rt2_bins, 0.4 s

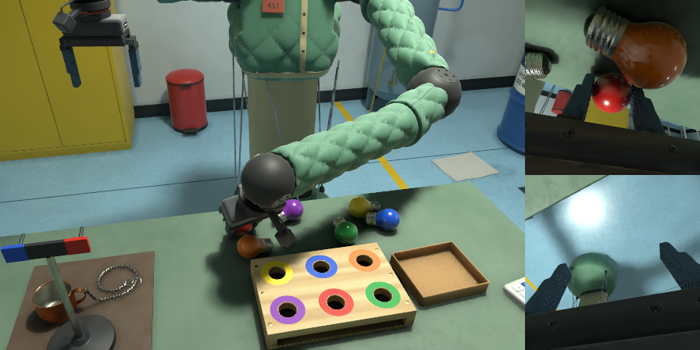R 692 -386 1077, 0 0 -100, 0 -100 0, 110. L 833 -121 822, -47 -25 -85, 47 -88 0, 44. Camera 1513 -75 1396, -83 0 -55, 0 100 0

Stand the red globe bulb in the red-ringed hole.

0 128 128 128 128 128 128 0 141 139 176 146 94 127 168
